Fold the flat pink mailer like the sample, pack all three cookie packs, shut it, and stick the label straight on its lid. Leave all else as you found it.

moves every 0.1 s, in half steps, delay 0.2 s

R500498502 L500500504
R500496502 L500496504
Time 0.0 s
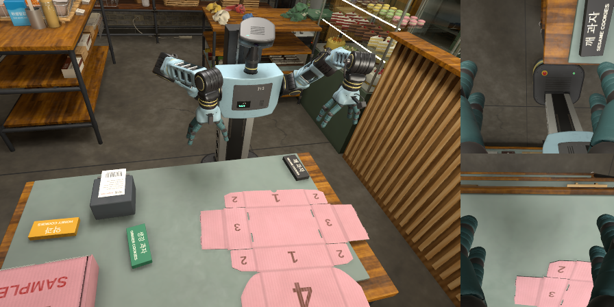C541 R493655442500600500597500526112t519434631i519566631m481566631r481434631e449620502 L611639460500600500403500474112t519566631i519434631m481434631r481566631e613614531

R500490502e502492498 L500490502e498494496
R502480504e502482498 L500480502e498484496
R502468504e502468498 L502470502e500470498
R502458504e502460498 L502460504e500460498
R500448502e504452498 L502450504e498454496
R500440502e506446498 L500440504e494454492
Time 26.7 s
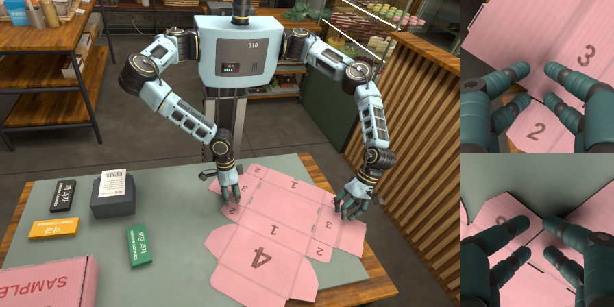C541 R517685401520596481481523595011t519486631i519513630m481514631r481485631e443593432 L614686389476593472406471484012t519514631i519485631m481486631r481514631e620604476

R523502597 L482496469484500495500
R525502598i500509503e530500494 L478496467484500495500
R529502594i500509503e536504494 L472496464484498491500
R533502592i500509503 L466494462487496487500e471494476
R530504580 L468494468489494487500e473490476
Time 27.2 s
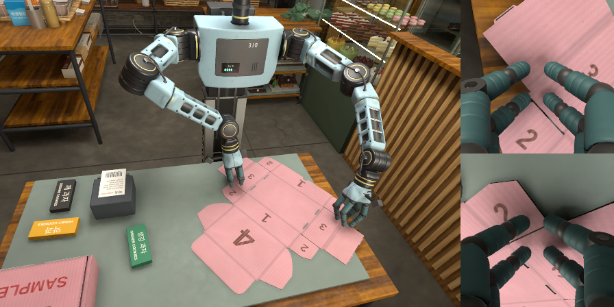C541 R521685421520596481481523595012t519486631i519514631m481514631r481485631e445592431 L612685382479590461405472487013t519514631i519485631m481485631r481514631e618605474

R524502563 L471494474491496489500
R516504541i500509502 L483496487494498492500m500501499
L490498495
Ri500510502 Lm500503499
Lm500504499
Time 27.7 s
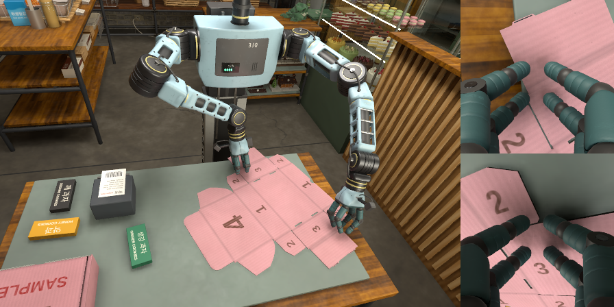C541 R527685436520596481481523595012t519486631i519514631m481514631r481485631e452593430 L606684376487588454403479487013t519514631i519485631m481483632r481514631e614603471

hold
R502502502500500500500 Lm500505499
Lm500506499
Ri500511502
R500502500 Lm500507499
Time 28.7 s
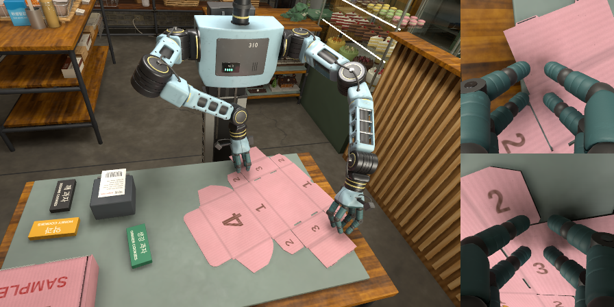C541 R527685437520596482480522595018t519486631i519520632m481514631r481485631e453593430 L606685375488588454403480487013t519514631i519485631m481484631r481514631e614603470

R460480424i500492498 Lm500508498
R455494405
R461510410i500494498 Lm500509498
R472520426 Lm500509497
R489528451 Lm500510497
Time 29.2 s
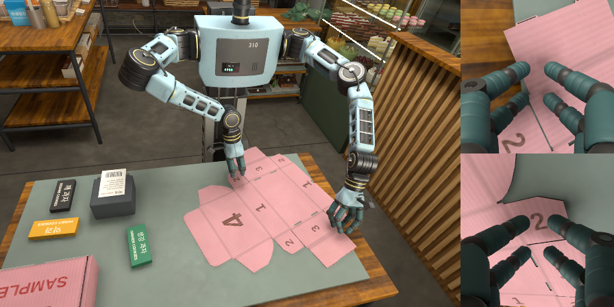C541 R521680424520596482480522596015t519486631i519517632m481514631r481485631e444590432 L606685375489588454403480487013t519514631i519485631m481484632r481514631e613603470

R502528472e516512495
R511520487 L492498498m500510497
R516510499 L488498493496500502500m500511497
R515502525 L475498485492500500500
R513502553 L459498476490500499500
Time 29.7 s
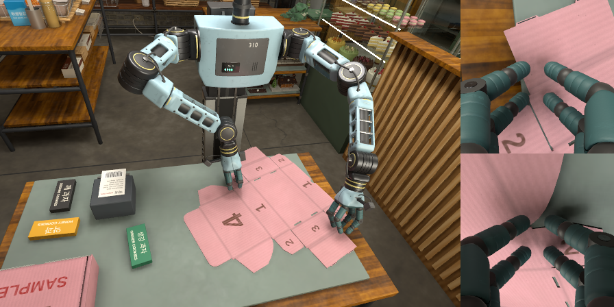C541 R520685415520596482480522596013t519486631i519514631m481514631r481485631e443592432 L606685375489588454403480487013t519514631i519485631m481484632r481514631e613603470

R508502565i500501501 L452500471488500499500m500513496
R505502556 L452502469488500499500m500518495
R500502532i500501501 L461504474m500525493
Lm500532492
R498502502i500502500 Lm500538490
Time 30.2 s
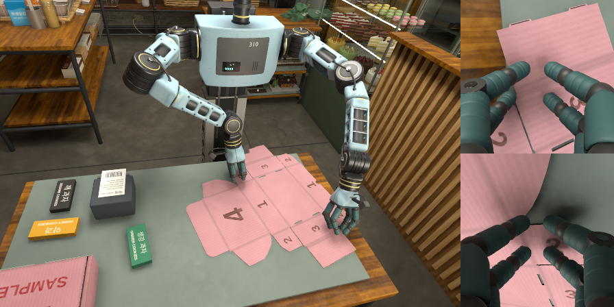C541 R523685426520596481480523595012t519486631i519513631m481514631r481485631e446593431 L602683373492586450403483486013t519514631i519485631m481467634r481514631e611602468

Lm500543488
Lm500546485
Ri500503501 Lm500549483
Lm500552480
Lm500555478
R494504492 Lm500554476
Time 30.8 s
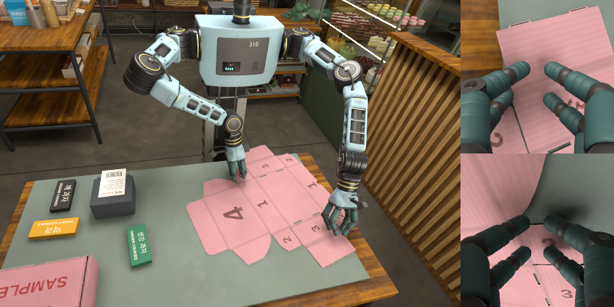C541 R523685427520596481480523595012t519486631i519514631m481514631r481485631e446593431 L602683373494586450402484485013t519514631i519485631m481465634r481514631e609601467

R495506490 Lm500554475
hold
R492506492 Lm500553475
hold
hold
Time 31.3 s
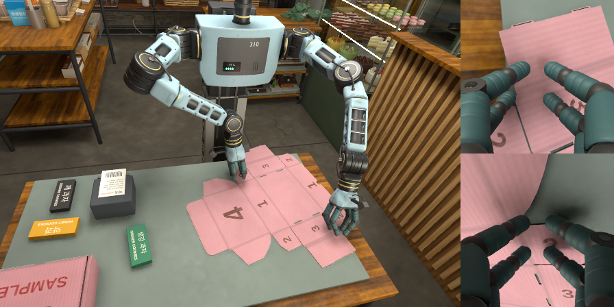C541 R523685427520596482480522595014t519486631i519516631m481514631r481485631e446593431 L603684373494586450402484485013t519514631i519485631m481468634r481514631e609601467

R495500488 L481498487
R499492484 L492492492495504510500
R503480476i500500501e504482500 L508482496497504510500
R508470472i500499500e506478500 L520470507498504508500
R514470463494500496500e514482499 L512464529500504508500
R521476449490502493500i500499499 L501470562504502506500m500523487e556464541
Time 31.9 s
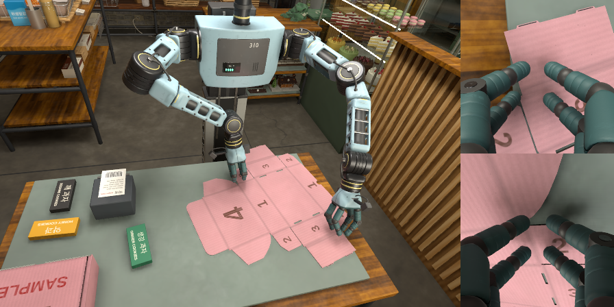C541 R523684423520596482481522596015t519486631i519516632m481514631r481485631e446592431 L605683373492587451403483486013t519514631i519485631m481476634r481514631e611601468

R534486436484504493500 L483484595508500506500m500484509e565464556
R542494426480504491500 L463496616510500507500m500475514e567476562
R545496418478504491500 L447500625512502507500m500477512e562484566
R543498416479504489500 L439500629514502505500m500486506e558498569
R539498414479506489500 L435498629514502505500m500493502e548496565
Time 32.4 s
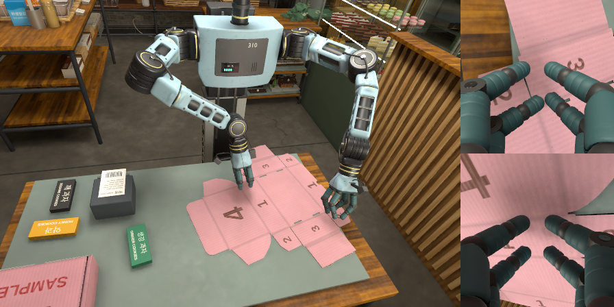C541 R529680410524593473483531594013t519486631i519515631m481514631r481485631e449591431 L602679388488588454403479486013t519514631i519485631m481496627r481516632e623594477

R539498414479506489500 L435500631514502505500e543506562
R541498414477506489500 L435502631512500505500e539510562
R541498414477504489500 L437502631514500505500
R541498416476504491500 L437502629514500505500
R541498414478506491500 L437502629514502505500
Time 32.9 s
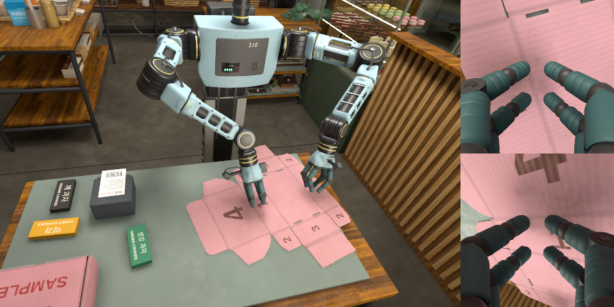C541 R539680392529586459490545588013t519485631i519515631m481514631r481485631e457594430 L589679415485591461404477485013t519514631i519485631m481486631r481515631e634594492

R541498414479506489500 L435502629514502505500
R541498414479506489500e556534507 L435504631514502505500
R541498416477504489500e555534511 L437504629514500505500
R539500420477504489500e561538513 L439504625514500505500
R534504432479504489500 L446510609516500503500e503522514
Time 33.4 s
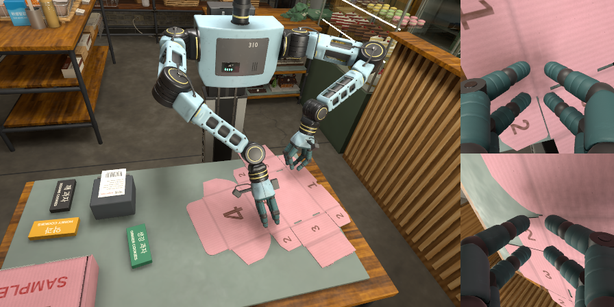C541 R548679373533577446496558581013t519485631i519515631m481514631r481485631e467601430 L575680442481593469404475484013t519514631i519485631m481486631r481515631e639596503

R527510445482504491500 L453516588516500503500
R516520469486504493500 L465524554514500499500
R507528488 L477528525510500497500
R500526506500500500500 L484524499
R493518518508498504500 L489514485502500496500
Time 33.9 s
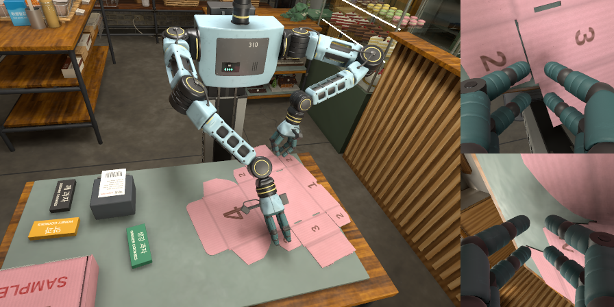C541 R555681360536568436502568573013t519485631i519515631m481514631r481485631e478608433 L565683461480595478405475481013t519514631i519485631m481486631r481515631e639600505

R483508525519496511500 L501506486
R472504528527494518500i500501501 L514502493
R460502530535492522500 L530500500
R450502533539490524500i500504502 L542500504
R442502537543490522500i500505502 L550500505
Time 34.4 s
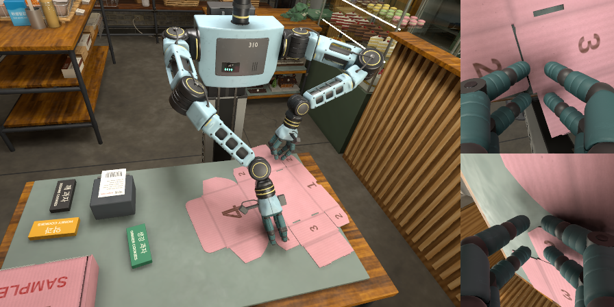C541 R552685364532576444496560580010t519485631i519511630m481514631r481485631e478609433 L566685459482596480404478481013t519514631i519485631m481486630r481515631e638601501

R436502542543490520500i500507502 L554500503m500498501e517502561
R429502550543490516500 L558500499
R423502556539492512500i500509503 L560500493
R420502562530494508500 L559498485m500496502
R422502568i500510503 L557498479
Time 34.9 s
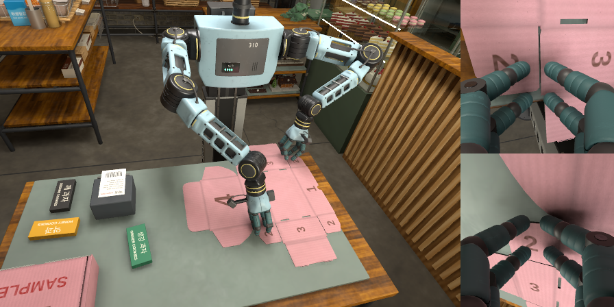C541 R540686373522593471483533593009t519485631i519510630m481514631r481485631e471606431 L577686459481596480405477480013t519514631i519485631m481488630r481515631e641601512

R424502572i500510503e410464497 L551500475498500502500m500496502
R428502576i500511503 L548502471496500504500
R429504580 L544502464494500504500m500496501
R433504582i500510503 L542502460492500506500m500495502
R437504585 L537500454492502506500m500498500
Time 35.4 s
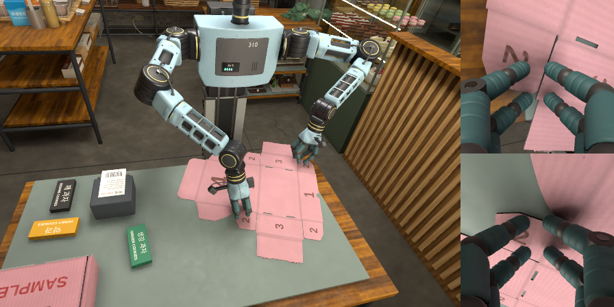C541 R524685387520596481480523595011t519485631i519513631m481514631r481485631e453600430 L589685454480596479405476481013t519514631i519485631m481488631r481515631e642600520

R439504587i500511503 L529500450492502506500
R443504589 L521498445m500501499
R447504591 L515498441
R453504593i500511503e447492521 L510498436500500498500m500501500
R457504596e453494519 L504498432502498496500m500501500e486496429
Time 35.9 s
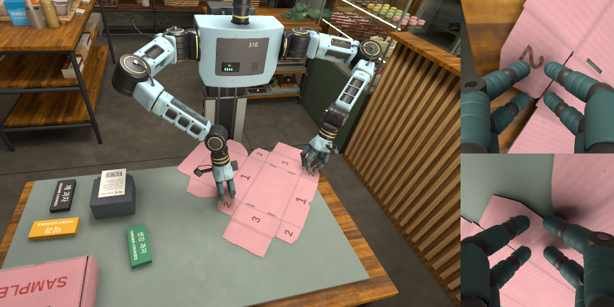C541 R512685405520596481480523595012t519485631i519513631m481514631r481485631e437595433 L596686443476594475406471483012t519514631i519486631m481484631r481515631e642600518

R462504598i500512503 L496496428506498492500
R466504600e455516521 L488496423509498490500
R470504600e459528524 L478496421509498490500e478498435
R474506601 L472496420e461500412
R482506603500502496500i500513503 L462498420
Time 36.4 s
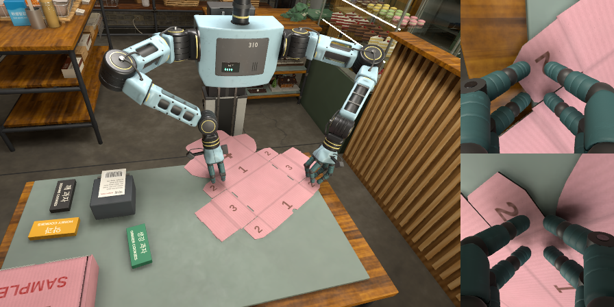C541 R504685425520596481480523595012t519485631i519513631m481514631r481485631e427595438 L596686428480596479405476481012t519514631i519486631m481485631r481515631e639599503

R488506602498502494500 L457498415
R493506584506502496500 L454502421m500509498
R495506562512500501500i500513503 L456506431m500518497
R496506534514500503500 L467508450m500529495
L476510467m500540494
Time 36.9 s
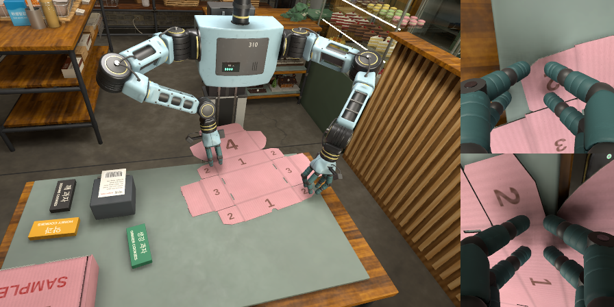C541 R501685445521596481480523595013t519485631i519515631m481514631r481485631e421601441 L590684414483597482404480479012t519514631i519486631m481460634r481515631e630599487

Lm500550491
Ri500507501 Lm500557488
R498504496i500505501 Lm500562484
Ri500503501 L485508481m500567480
Ri500502501 Lm500568477
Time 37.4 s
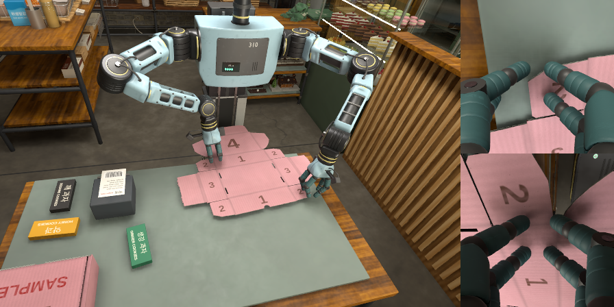C541 R501686449519597486480518596019t519485631i519520632m481514631r481485631e421601441 L589684411485597483404482477012t519514631i519486631m481452633r481515631e627599482

Ri500501501 Lm500568475
Ri500500501
hold
Ri500499500
Ri500499499
Ri500498499
